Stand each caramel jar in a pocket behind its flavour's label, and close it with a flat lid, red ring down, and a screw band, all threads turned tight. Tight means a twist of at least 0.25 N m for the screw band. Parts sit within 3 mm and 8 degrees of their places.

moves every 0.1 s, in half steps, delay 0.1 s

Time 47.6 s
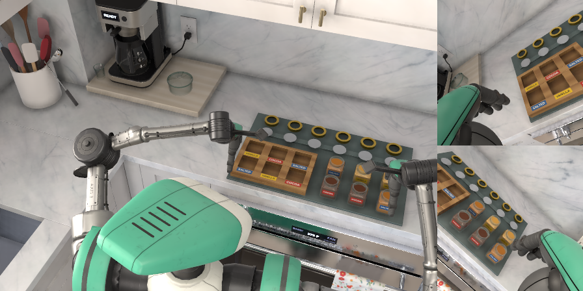C545 R601739447500600500522500598096t515488623i521606624m504606625r487607622l472604602e601752365 L504752494500600499478499402096t515512623i521394624m504394625r487393622l472396602e416724474

hold
B502500504
B509500513
B518499526
B526499538
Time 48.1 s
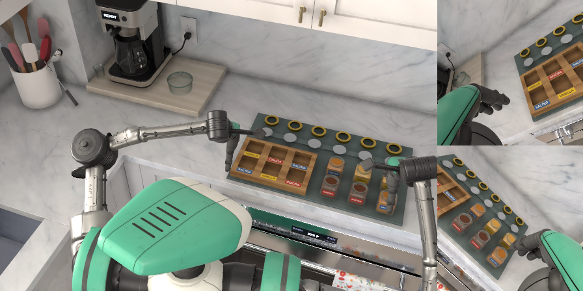C545 R600739451500600500520500598096t515488623i521606624m504606625r487607622l472604602e602752368 L502751496500600500480500402096t515512623i521394624m504394625r487393622l472396602e415724474

B532499548
B536500554
B537500557
B536500555
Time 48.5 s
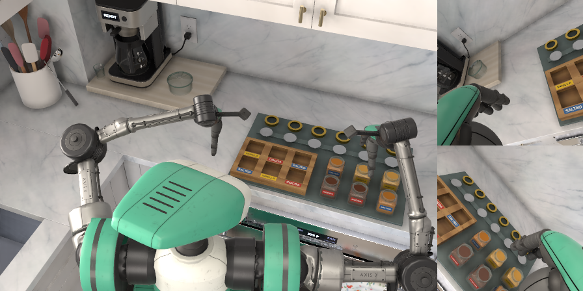C545 R593740483500600499505501600096t515488623i521606624m504606625r487607622l472604602e606752397 L489752514500600499494499400096t515512623i521394624m504394625r487393622l472396602e406724478

B533499550
B528499542
B521500531
B512500518
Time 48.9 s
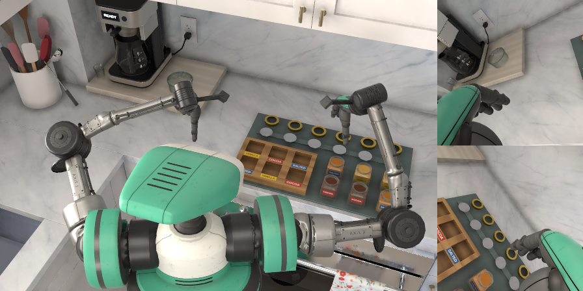C545 R580740511500600499492501600096t515488623i521606624m504606625r487607622l472604602e605752430 L474752527500600499508499400096t515512623i521394624m504394625r487393622l472396602e396724481

R499496492
hold
hold
hold
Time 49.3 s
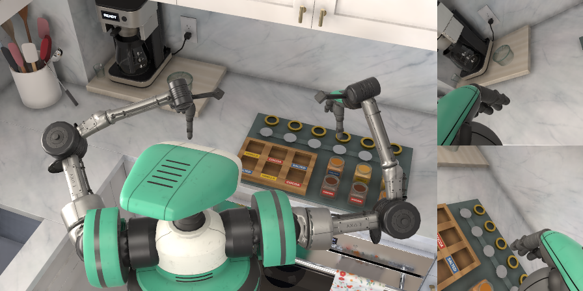C545 R578739514500600500490500599096t515488623i521606624m504606625r487607622l472604602e604752437 L471751528500600499510499401096t515512623i521394624m504394625r487393622l472396602e394724481

hold
hold
L499498498
hold
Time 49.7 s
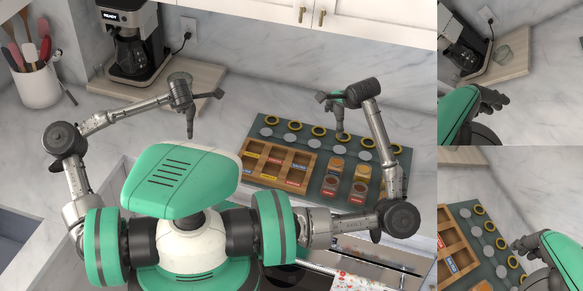C545 R578740515500600499490501599096t515488623i521606624m504606625r487607622l472604602e604752437 L471752529500600499510499401096t515512623i521394624m504394625r487393622l472396602e394724481

hold
hold
hold
Rr500499500
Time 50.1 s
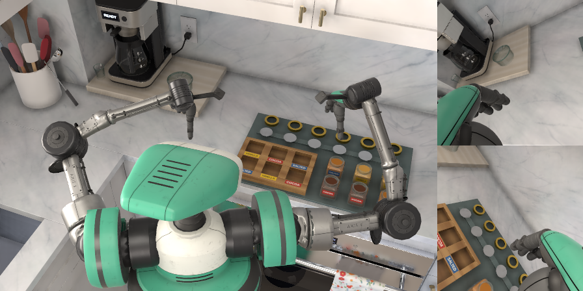C545 R578739514500600500490500599096t515488623i521606624m504606625r487607622l472604602e604752437 L472752528500600499510499401096t515512623i521394624m504394625r487393622l472396602e394724481

Ri501500500m501500500r500480501l501492504
Ri502500500m502500500r501448487l503463506
Ri502500500r502438457l507439486
Rr502459447l506447460
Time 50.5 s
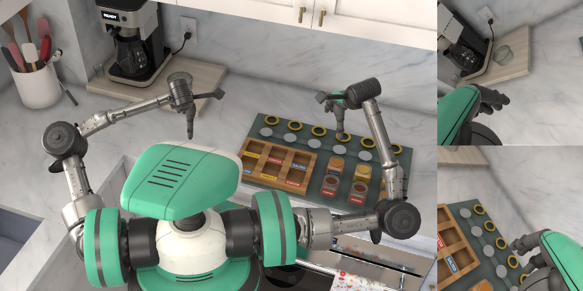C545 R578739514500600500490500599096t515488623i523605624m505606625r488567616l474579609e604752437 L472752528500600499510499401096t515512623i521394624m504394625r487393622l472396602e394724481

Rl504474456
Rr501499488l500497474
Rr500500498l500500492
R504502500t500502501i500494501m500497500r500500497l501501495 L495500498
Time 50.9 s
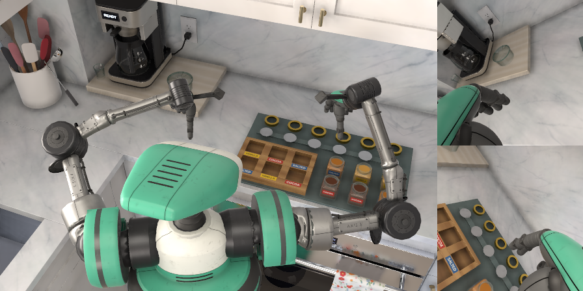C545 R578739515500600500490500599096t515488623i523606624m506606625r490540570l478539564e604752437 L472752528500600499510499401096t515512623i521394624m504394625r487393622l472396602e394724481

R523518504500506500500t500508501i500489501m500492500 L475504491
R543536506500512500500t500511501i501486501m500488500 L450508481
R555548508500524500500t500512501i501488500m500488500l500500499 L422512473
R558550511500534500500t500512500i500489500m500488500 L405514467
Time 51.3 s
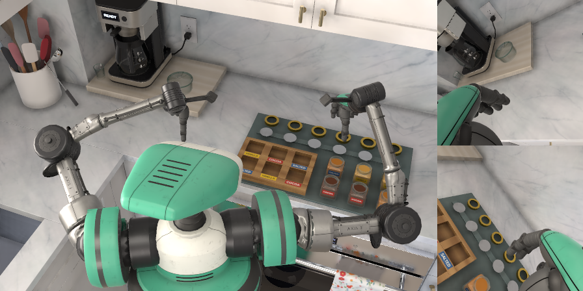C545 R584744516500600499496501600082t515497624i524592626m506596625r490540566l479539560e604754434 L465753526500600499510499401096t515512623i521394624m504394625r487393622l472396602e389725479

R553550509500540500500t500512500i500496500m500488500 L397514463e411522443
R549548509501540497500t500505500i500495500m500495500 L397516463
R546548508501540497500t500505500m501495500 L399516463
R544550508500540500500i500498500m500498500r500500499 L399516463
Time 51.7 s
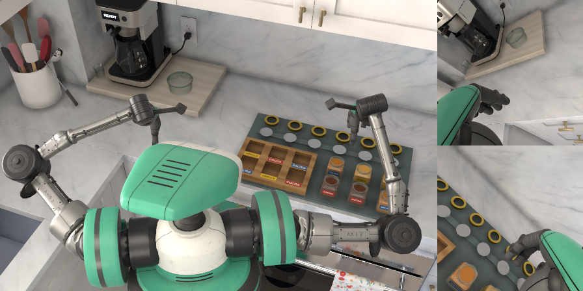C545 R595755518500600499524500597061t515508625i524584626m506585625r490540566l479539560e604758429 L444756518501600500510500401096t515512623i521394624m504394625r487393622l472396602e370731467

R543554506500540500500t500513499i499495500m500493499r500500498l500500498 L397516463
R542560507502540499500t499500500i500499500m500499500r500501500l501500500 L400516465
R544572508502538499500t500499500r500500501 L409514467
R544584508500536500500r500500501l500500501e495528487 L422512471
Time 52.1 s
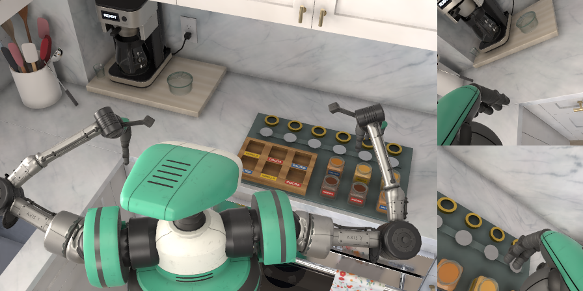C545 R605767520499600500551500586051t515515624i523580626m506580625r490540566l479539559e604761426 L423760510501600500510500400096t515512623i521394624m504394625r487393622l472396602e355739449

R537588507499528498500i500501500 L440510479
R526582505502518499500 L458506487
R513568501500510500500 L477504492
R506550500 L492500497
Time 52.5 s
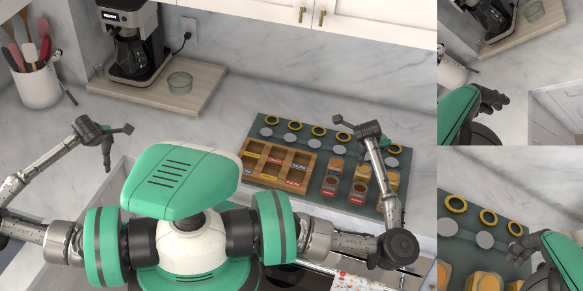C545 R612785521500600500566500575055t515512624i524582626m506582625r490540566l478539560e603766423 L412762506500600499510499400096t515512623i521394624m504394625r487393622l472396602e350744434

R501526502
R501510502
R500500500 L500500500
hold
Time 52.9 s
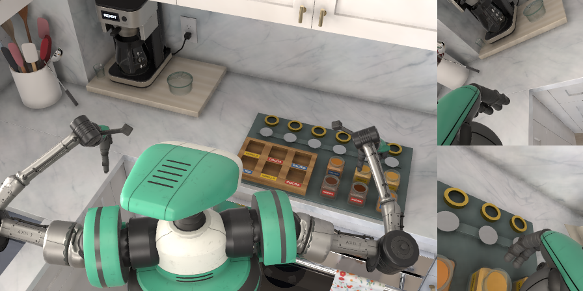C545 R612790522500600500566500575055t515512624i524582626m506582625r490540566l478539560e602767421 L411762505500600499510499400096t515512623i521394624m504394625r487393622l472396602e350744433

hold
hold
R500514500
R502530499t500503500i500497500m500497500
R502532499t500504500i500498500m500498500
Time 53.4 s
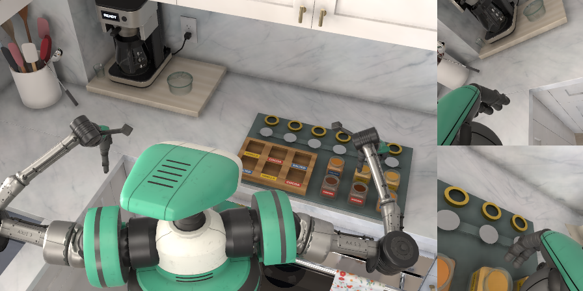C545 R612792522500600500566500575054t515512624i524582626m506582625r490540566l478539560e602767421 L411762505500600499510499401096t515512623i521394624m504394625r487393622l472396602e350744433

R500522500t501512499i500494500m500494499r500500498l501500498
R498512501t500504500i500496500m500496500r500501500l501500500
Rt500503500i500495500m500491500r500500501
Rt500504500m500498500r500500501
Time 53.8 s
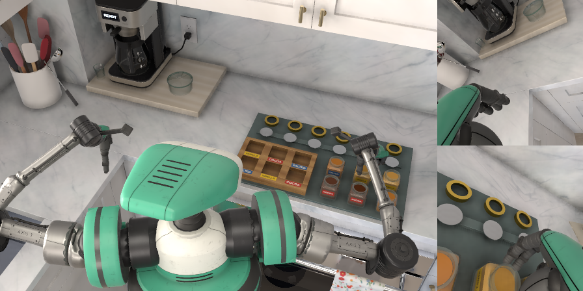C545 R612796522500600500566500575043t516519624i524577626m506577625r490540566l479539559e602768420 L411762505500600499510499401096t515512623i521394624m504394625r487393622l472396602e350744433

Rt501519496i499491498m500494498r500500498l500500498
Rt502531491i499487497m500489496r500500497
R500496500t503533489i498485496m500486495r500500497l500500497
R501472502t503534489i498482496m499484495r500500497l501500497
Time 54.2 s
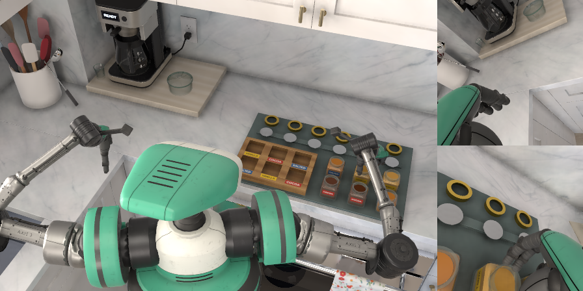C545 R612796522500600500566500575039t515522624i524575625m506575625r490540564l479539558e602768419 L411762505500600499510499401096t515512623i521394624m504394625r487393622l472396602e350744433

R499444503t503533489r500500497
R490416506r500500497l501501498
R474404510r500500497l500500498
R446416521
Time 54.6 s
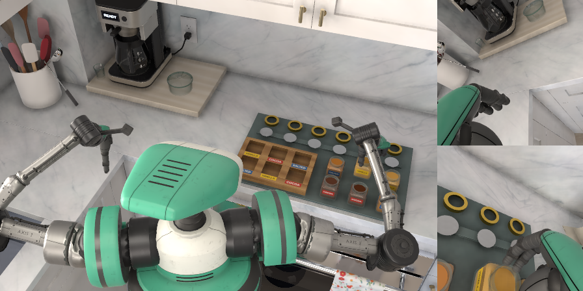C545 R611784522500600500566500575038t515522624i524575625m505575625r490540560l479540555e603767423 L411762505500600499510499401096t515512623i521394624m504394625r487393622l472396602e350744433

R423442533t503532489r500501497l500500498
R407468541
R400486542
R399498543i498483496r499501499l500501499
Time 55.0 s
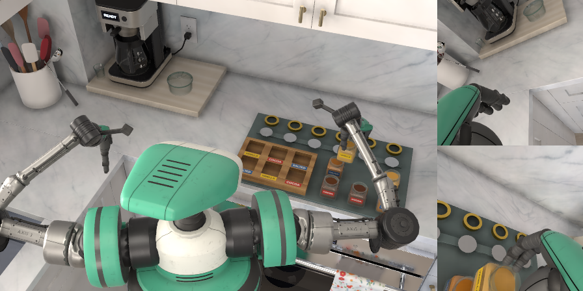C545 R594773529500600500566500575038t515522624i524575625m505575625r490541557l479540552e604759433 L411762505500600499510499401096t515512623i521394624m504394625r487393622l472396602e350744433

R400506542
R400510542
R400512540r500501499l500501499
R400512540e477452572
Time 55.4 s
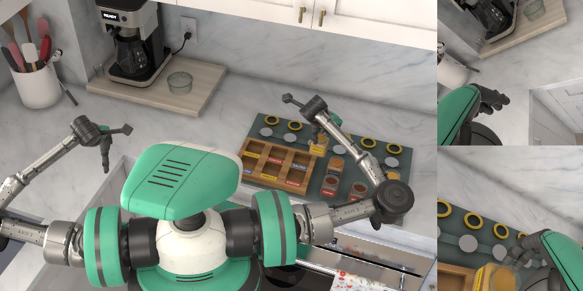C545 R573775538501600500567500575038t515522624i524575625m505575625r490541557l478541552e603748446 L411762505500600499510499401096t515512623i521394624m504394625r487393622l472396602e350744433

R400514542501498502500e468454575
R400516542e459452576
R402516541
R402518541
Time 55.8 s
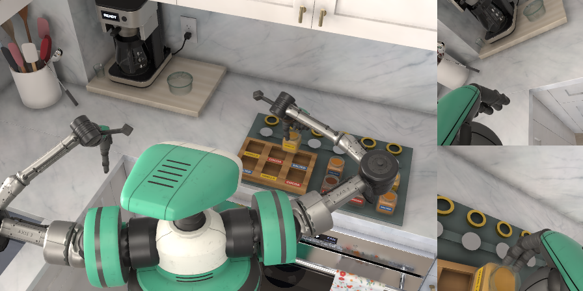C545 R552778546500600500566500575038t515522624i524575625m505575625r490542556l478542551e596738462 L411762505500600499510499401096t515512623i521394624m504394625r487393622l472396602e350744433

R404520540500500500500e435452573
R413518537
R426516531
R444516522
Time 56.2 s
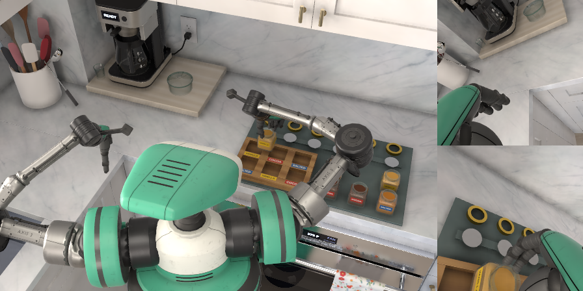C545 R533783554501600500566500575038t515522624i524575625m505575625r490542556l478542551e582728477 L411762505500600499510499401096t515512623i521394624m504394625r487393622l472396602e350744433

R461514516
R481508507
R494500502
hold
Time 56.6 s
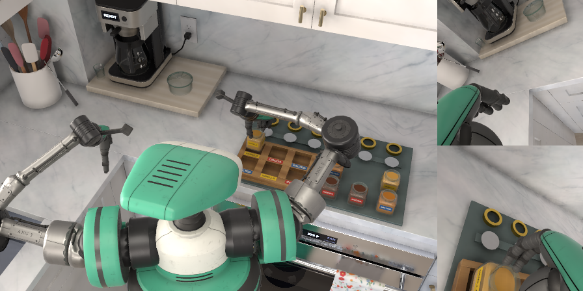C545 R525786557501600500566500575038t516522624i524575625m505575625r490542556l478542551e575727483 L411762505500600499510499401096t515512623i521394624m504394625r487393622l472396602e350744433

hold
hold
R501504502500496500500
R501512504500492500500
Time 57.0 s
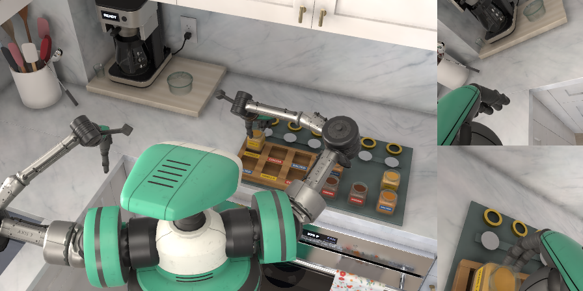C545 R525786557500600500566499575038t515522624i524575625m505575625r490542556l478542551e575727483 L411762505500600499510499401096t515512623i521394624m504394625r487393622l472396602e350744433

R501518502
R500520500
R498520501
R499520498
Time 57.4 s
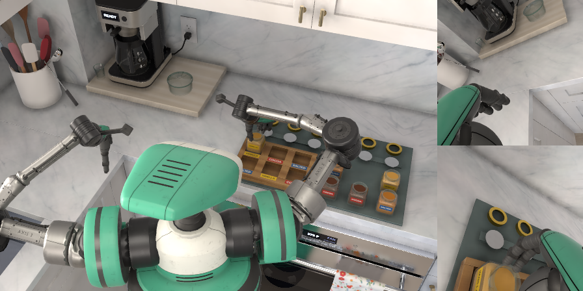C545 R526790558500600500563500578038t516522624i524575625m505575625r490542556l478542551e576728483 L411762505500600499510499401096t515512623i521394624m504394625r487393622l472396602e350744433

R499512498
hold
hold
R500500500498500501500t501516496i499491499m501492498
R500498500t499500500i500499500m500499500
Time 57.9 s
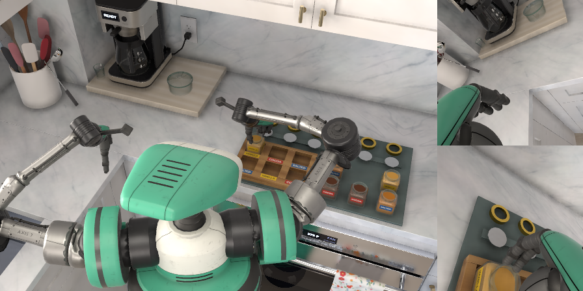C545 R525793558500600500563499578038t516522624i524575625m505575625r490542556l478542551e575729484 L411762505500600499510499401096t515512623i521394624m504394625r487393622l472396602e350744433

Rt500499500i500501500m500501500
Rt500499500i500502500m500502500
Rt500499500i500502500m500502500
R500494500t500498500i500503500m500503500
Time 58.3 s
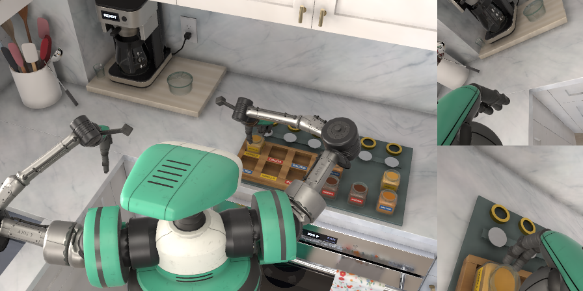C545 R525792558500600500563500578043t515519624i524577625m505577625r490542556l478542551e575729484 L411762505500600499510499401096t515512623i521394624m504394625r487393622l472396602e350744433

R504472499t500491500i500507500m500507500r500500503l500499503
R513448495t500493500i500505500m500506500r500499504
R544444480502498499500i500502500m501502500r500498507l501498506
R574456464500496500500i500499500l500499503
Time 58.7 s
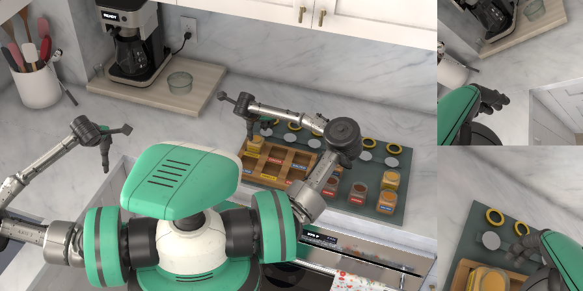C545 R527785557500600500563500578056t515512624i524583625m505583625r490541559l478541554e576727482 L411762505500600499510499401096t515512623i521394624m504394625r487393622l472396602e350744433

R596476455500494500500r500500504l500500503
R602494453500494500500r500500502l500500502
R602504453500492500500r500500502
R600508454500492500500r500500502
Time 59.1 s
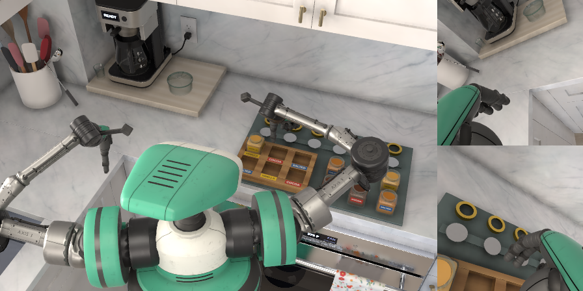C545 R548781548500600500560500580056t515511624i524582625m506582625r490540564l478540558e591731468 L411762505500600499510499400096t515512623i521394624m504394625r487393622l472396602e350744433

R600510454500492500500l501500501
R600512454500492500500
R601514456499492498500
R599516456499494498500l500499501
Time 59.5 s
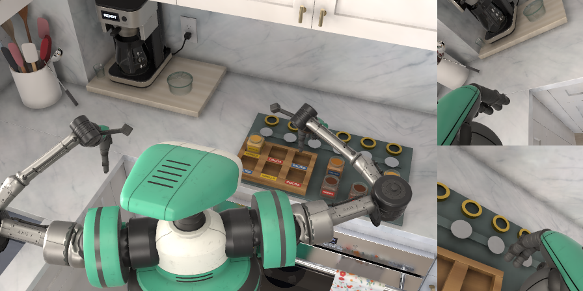C545 R569784539499600501555500584056t515511624i524582625m506582625r490540566l479540559e602747448 L411762505500600499510499401096t515512623i521394624m504394625r487393622l472396602e350744433

R590516460499496498500e504572429
R578516464500496500500e498554441
R559516474e496538457
R540516482499500498500
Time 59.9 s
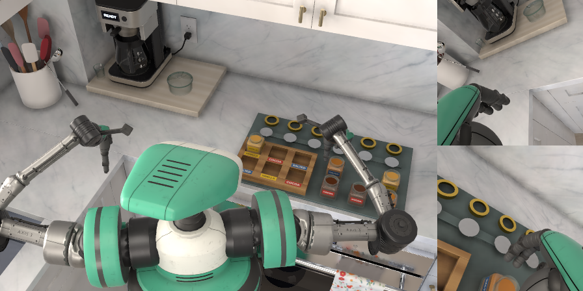C545 R587787531499600500552500586056t515511624i524582625m506582625r490540566l479539560e604762433 L411762505500600499510499401096t515512623i521394624m504394625r487393622l472396602e350744433

R520508492
hold
hold
hold
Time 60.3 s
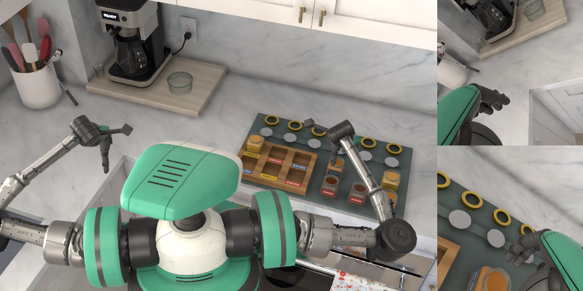C545 R591789530500600500552500586056t515511624i524582625m506582625r490540566l479539560e603766430 L411762505500600499510499401096t515512623i521394624m504394625r487393622l472396602e350744433

hold
R503518501
R505534502t500503500i500497500m500497500
R505536502t500504500i500498500m500498500
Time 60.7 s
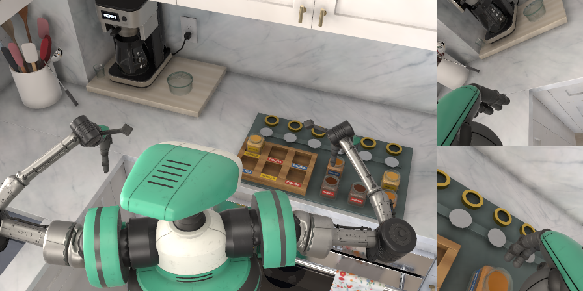C545 R592792530500600500552500586056t515511624i524582625m506582625r490540566l479539560e603766429 L411762505500600499510499401096t515512623i521394624m504394625r487393622l472396602e350744433

R503526501t500513499i499494500m500494499r500500498l500501498
R500514500t500504500i500496500m500496500r500499500l501500500
R499506498t500504500i500491500m500492500r500500501
Rt500497500i500495500m500496501r500500501l500500501
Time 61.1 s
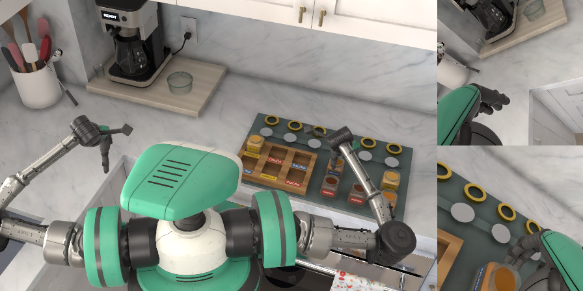C545 R592796530500600500552500586043t515519624i524577626m506577625r490540566l479539559e603767428 L411762505500600499510499401096t515512623i521394624m504394625r487393622l472396602e350744433

Rt500504500i500498500m500499500
Rt501519496i499494498m500494498r500500497l500501498
R498496501t503532491i499488497m500489496
R492474501t503534489i498485496m499485495r500500497l501500497
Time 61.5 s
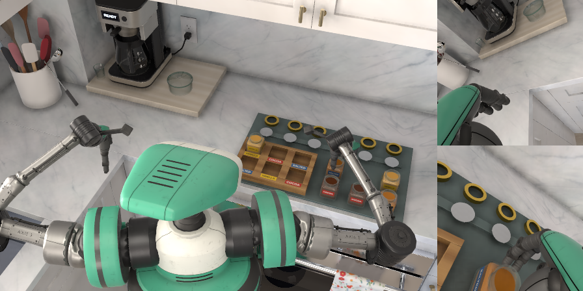C545 R592796530500600500552500586040t515520624i524574625m506575625r490540565l479540559e603768428 L411762505500600499510499401096t515512623i521394624m504394625r487393622l472396602e350744433

R478448504t503533489i498482496m499483494r500500497l501500498
R447434508r500500497l501500498
R416436512r500500497l500500498
R396450514m500484495r500500497l500500498
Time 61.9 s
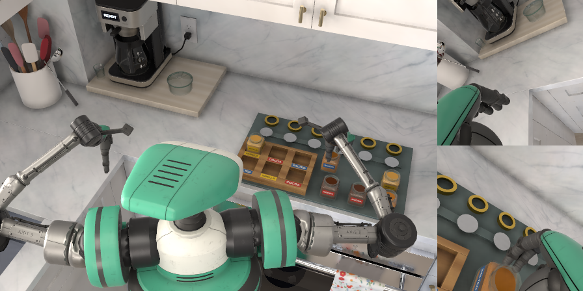C545 R582785531500600500552500586038t515522624i524574625m506574625r490540561l479540555e604762435 L411762505500600499510499401096t515512623i521394624m504394625r487393622l472396602e350744433

R388466517
R386480515499500503500t503531490i498483496r500501497l500501498
R387488515
R387494515t502530491m500485496l500501498e475424572
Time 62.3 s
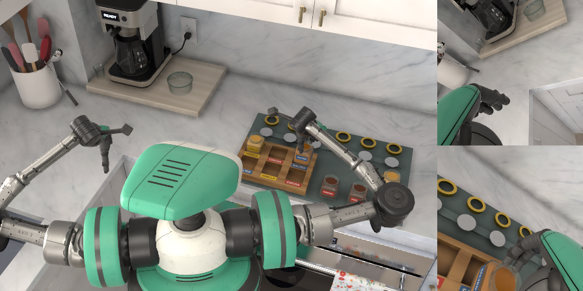C545 R561780534500600500552500585038t515521624i524574625m506574625r490540558l479540553e603750445 L411762505500600499510499401096t515512623i521394624m504394625r487393622l472396602e350744433

R386500515t502529491i498484496m500486496r499501499l500501498e463428579
R383504514e450432585
R387506515t502528492i498485497r500501499e444438580
R400508514e441452573
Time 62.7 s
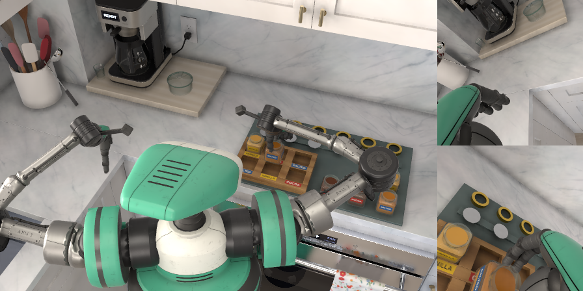C545 R537781537500600500552500585038t515521624i524574625m506574625r490541557l478542551e595734461 L411762505500600499510499401096t515512623i521394624m504394625r487393622l472396602e350744433

R415512512
R436514508r500502499
R457514504
R477508503t502527492m500487496
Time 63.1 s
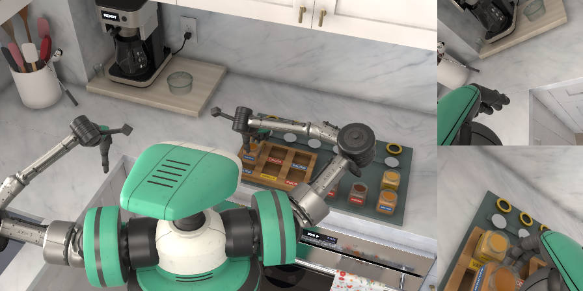C545 R519785539500600500552500585038t515521624i524574625m506574625r490543556l478542551e582725476 L411762505500600499510499401096t515512623i521394624m504394625r487393622l472396602e350744433

Ri499486497
R502496499500500500500
R502496499
R502498499
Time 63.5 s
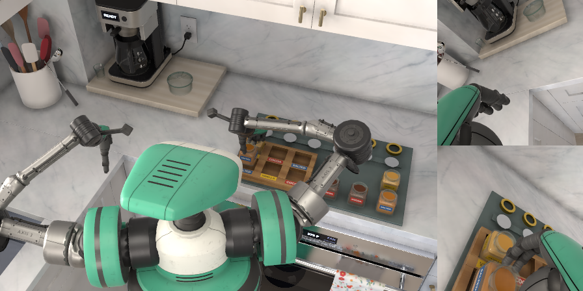C545 R518785539500600500552500586038t515521624i524574625m506574625r490543556l478542551e581725477 L411762505500600499510499401096t515512623i521394624m504394625r487393622l472396602e350744433

R502506499
R502512499
R502518499
R502522499
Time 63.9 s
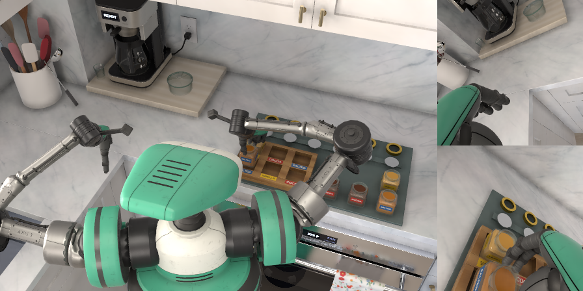C545 R519787539500600500552500586038t515521624i524574625m506574625r490543556l478542551e581725477 L411762505500600499510499401096t515512623i521394624m504394625r487393622l472396602e350744433

R500524500
R499524498
R499514498
hold
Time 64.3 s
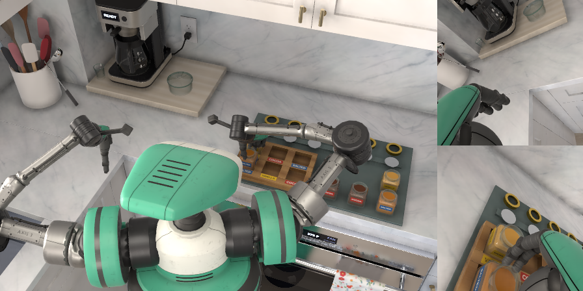C545 R519793539500600500552500586038t515521624i524574625m506574625r490543556l478542551e581726478 L411762505500600499510499401096t515512623i521394624m504394625r487393622l472396602e350744433

hold
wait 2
R500498500t502520495i498489498m500490497
Rt501507499i499496499m500497499
Rt500499500i500501500m500501500
